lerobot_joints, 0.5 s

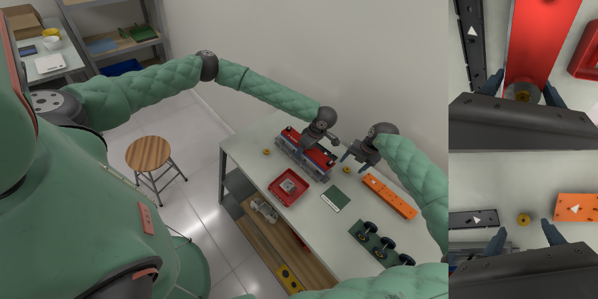R joints 89 29 -108 71 -85 72 -151, 956 -195 54, 0 0 -100, 21 -98 0, 72. L joints 79 22 -92 85 80 -83 -26, 838 -23 59, 0 0 -100, -100 0 0, 76. Torso joints 693. Base. Camera 205 -231 788, 37 46 -81, 81 -58 3
{"right_j1.pos": 89.1, "right_j2.pos": 29.4, "right_j3.pos": -108.2, "right_j4.pos": 70.9, "right_j5.pos": -85.0, "right_j6.pos": 71.6, "right_j7.pos": -151.4, "right_grip.pos": 65, "left_j1.pos": 79.1, "left_j2.pos": 21.7, "left_j3.pos": -92.1, "left_j4.pos": 85.1, "left_j5.pos": 79.6, "left_j6.pos": -82.7, "left_j7.pos": -25.6, "left_grip.pos": 69, "t1.pos": 692.9, "forward.pos": 0.0, "left.pos": 0.0, "turn_left.pos": 0.0}

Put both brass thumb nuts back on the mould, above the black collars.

{"right_j1.pos": 89.0, "right_j2.pos": 29.3, "right_j3.pos": -108.2, "right_j4.pos": 70.7, "right_j5.pos": -85.0, "right_j6.pos": 71.6, "right_j7.pos": -151.5, "right_grip.pos": 65, "left_j1.pos": 80.5, "left_j2.pos": 22.0, "left_j3.pos": -90.9, "left_j4.pos": 86.1, "left_j5.pos": 80.9, "left_j6.pos": -84.7, "left_j7.pos": -25.3, "left_grip.pos": 69, "t1.pos": 692.5, "forward.pos": 0.1, "left.pos": 0.0, "turn_left.pos": 0.0}
